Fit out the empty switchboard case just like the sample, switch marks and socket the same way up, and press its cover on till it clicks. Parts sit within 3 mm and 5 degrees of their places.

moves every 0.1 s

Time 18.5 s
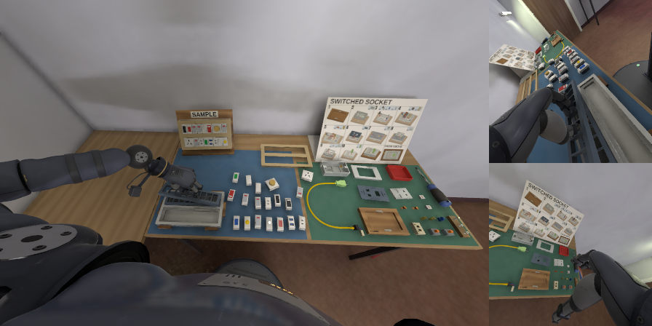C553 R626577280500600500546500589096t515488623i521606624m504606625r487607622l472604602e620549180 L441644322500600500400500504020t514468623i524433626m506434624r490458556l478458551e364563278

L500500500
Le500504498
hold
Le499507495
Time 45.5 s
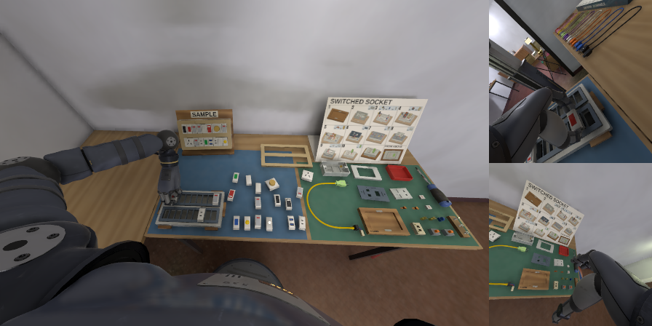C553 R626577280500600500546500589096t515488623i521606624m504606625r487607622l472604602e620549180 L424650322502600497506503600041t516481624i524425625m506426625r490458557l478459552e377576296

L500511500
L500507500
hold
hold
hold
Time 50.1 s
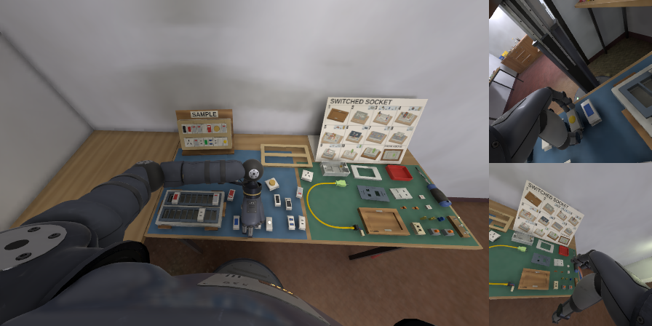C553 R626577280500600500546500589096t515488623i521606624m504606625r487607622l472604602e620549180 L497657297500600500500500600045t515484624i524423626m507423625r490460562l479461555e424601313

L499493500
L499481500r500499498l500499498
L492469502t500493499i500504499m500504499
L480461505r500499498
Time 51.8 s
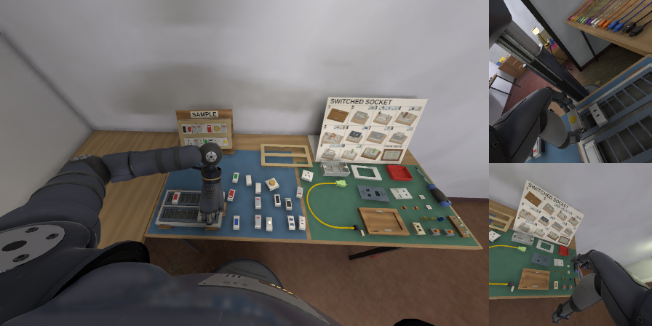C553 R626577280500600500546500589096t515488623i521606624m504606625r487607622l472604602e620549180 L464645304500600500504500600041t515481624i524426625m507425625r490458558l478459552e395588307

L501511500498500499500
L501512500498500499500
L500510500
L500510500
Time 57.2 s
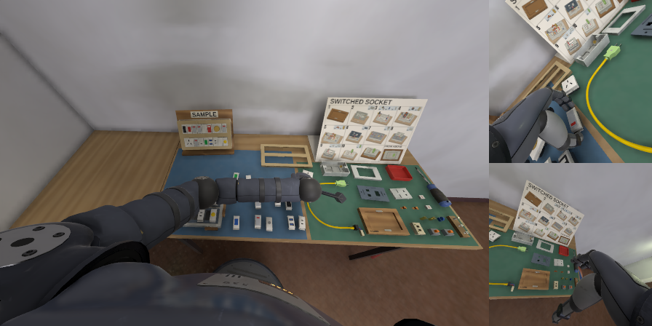C553 R626577280500600500546500589096t515488623i521606624m504606625r487607622l472604602e620549180 L553657330500600500469500405052t515487624i524420625m506420625r490459566l479461560e464609304

Lt500495500i500505500m500505500
Lt500499500i499500500m500501500
L500500500t500494499i499502500m500502499r500500499l500500499
Lt500492499r500500497l501500497
Li500504500m500504499
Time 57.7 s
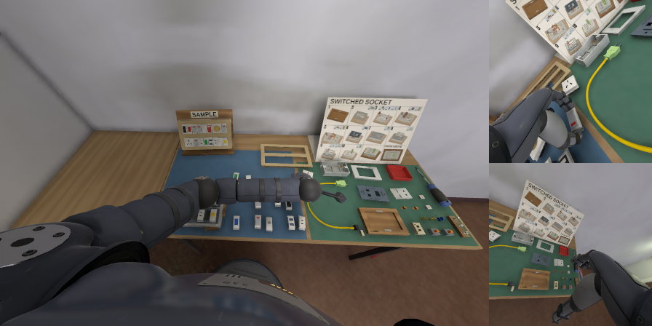C553 R626577280500600500546500589096t515488623i521606624m504606625r487607622l472604602e620549180 L553657330500600500469500405047t515484624i523422625m506422625r490459564l479461558e464609304

Lr500500497l501500497
Li500504499r500500497l500500498
Lt501493499i500504499l500500498
L500498500r500500497l500499498
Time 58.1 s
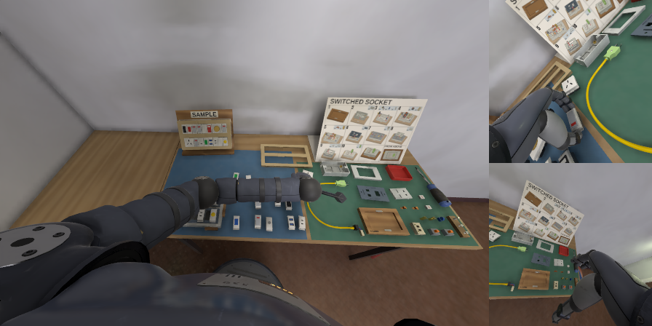C553 R626577280500600500546500589096t515488623i521606624m504606625r487607622l472604602e620549180 L553657330500600500469500405045t515483624i524423625m506423625r490460561l479461555e464609304

L500485500e499489512
L497470500500503500500t500494500i500503500m500504500r500499498l500499498e495486516
L483461500500512500500t500495500i500504500
L467462498500522500500r500499499
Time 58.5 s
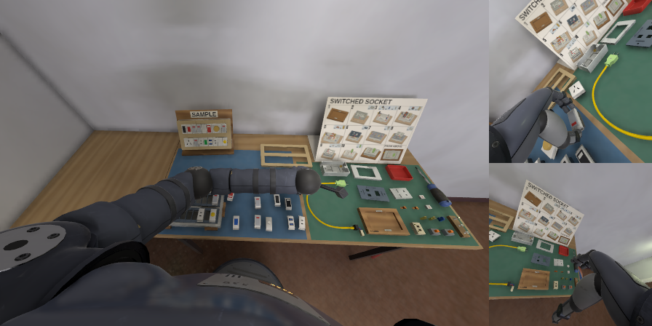C553 R626577280500600500546500589096t515488623i521606624m504606625r487607622l472604602e620549180 L548645329500600500458500409041t515481624i524425625m506425625r490459558l478459553e459604309

L455475497500529500500t500494499m500504499r500499499l500499499
L450489497499534500500t500493499i499504500
L449497497499536500500e427481510
L450499497500536500500e430475506
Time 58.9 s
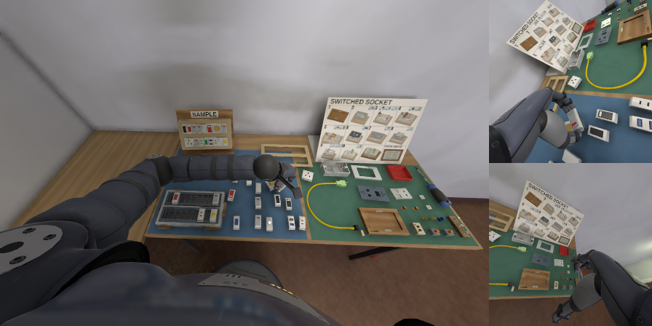C553 R626577280500600500546500589096t515488623i521606624m504606625r487607622l472604602e620549180 L528640328500600500420500440041t515481624i524426626m506425625r490458558l478458552e432599316

L449500496500536500500e435472502
L448501496499536500500e440469498
L448500496499536500500
L449500497499535500500
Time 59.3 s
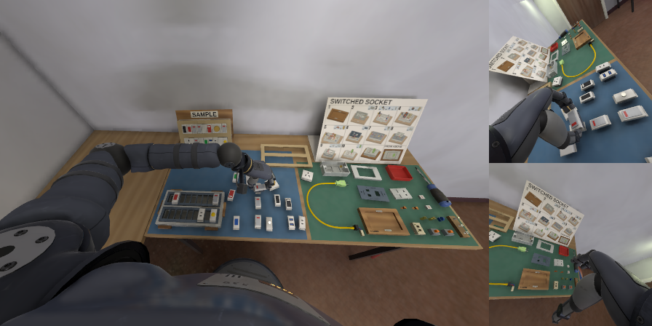C553 R626577280500600500546500589096t515488623i521606624m504606625r487607622l472604602e620549180 L507640326499600501401499488041t515481624i523426626m506425625r490458558l478458552e406586316

L449500497499535500500
L449500498499535500500
L450500498499536500500
L450500497499536499500
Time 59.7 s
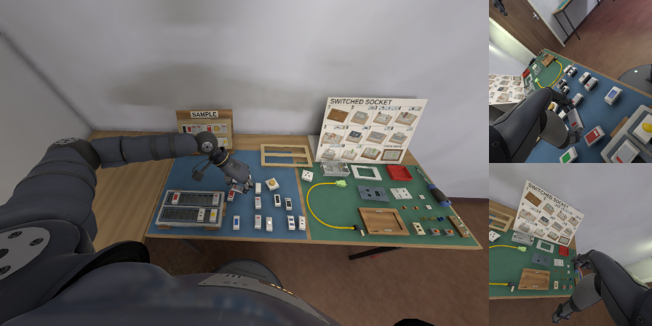C553 R626577280500600500546500589096t515488623i521606624m504606625r487607622l472604602e620549180 L486640325500600501408499538041t515481624i523426626m506425625r490458558l478458552e393577311

L449500497499536499500
L449500497499536500500
L449500497499536501500
L449501497500535501500
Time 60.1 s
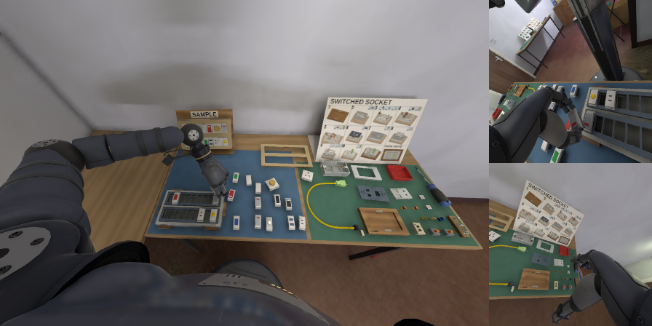C553 R626577280500600500546500589096t515488623i521606624m504606625r487607622l472604602e620549180 L464640323500600500439500579041t515481624i523426626m506425625r490458558l478458552e387575307

L449501497500535500500
L449501497499536500500e492490496
L450501497499535501500e493489497
L455503498500531501500e492488496
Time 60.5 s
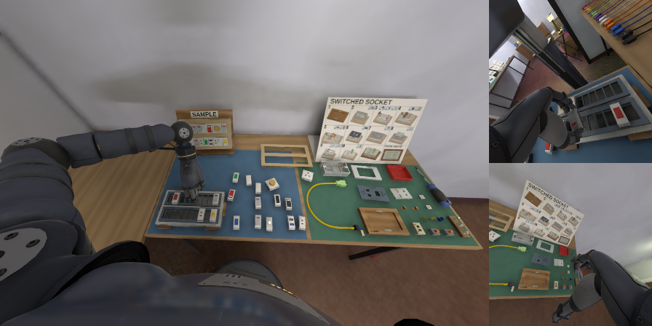C553 R626577280500600500546500589096t515488623i521606624m504606625r487607622l472604602e620549180 L446640322501600500479500598041t515481624i523426626m506425625r490458558l478458552e383571305

L467509498500523501500
L478515499500515501500
L489513499500507501500
L497506500
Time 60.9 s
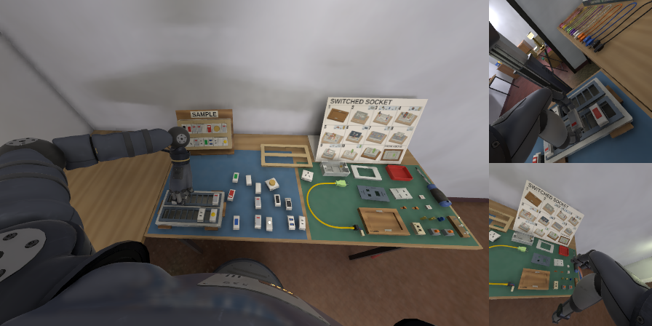C553 R626577280500600500546500589096t515488623i521606624m504606625r487607622l472604602e620549180 L436644321500600500503500600041t515481624i523426626m506425625r490458558l478458552e381570303

L500502500
hold
hold
hold
L500505501498501499500
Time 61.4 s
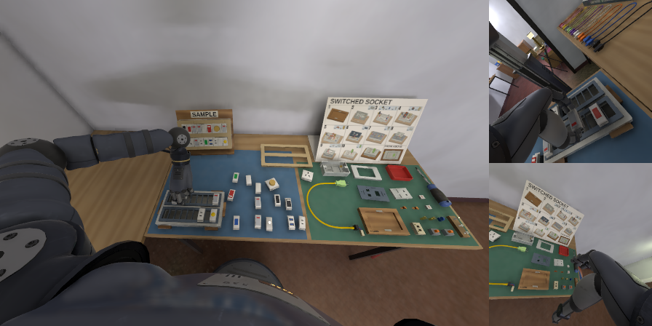C553 R626577280500600500546500589096t515488623i521606624m504606625r487607622l472604602e620549180 L436645321500600500503500600041t515481624i523426626m506425625r490458558l478458552e381570304

L501510501497501498500
L501512500
L500510500
L499510500
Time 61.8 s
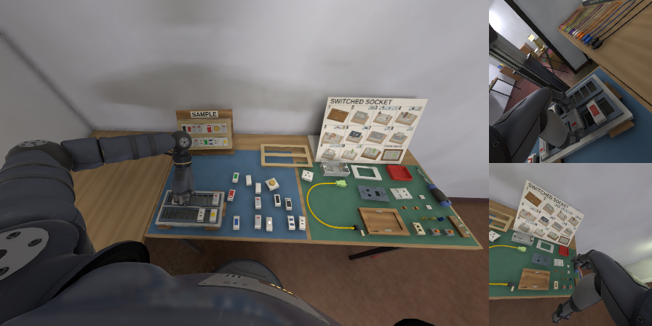C553 R626577280500600500546500589096t515488623i521606624m504606625r487607622l472604602e620549180 L436650321502600497504503600041t515481624i523426626m506425625r490458558l478458552e383572304

L500510500
L500507500
hold
hold
hold
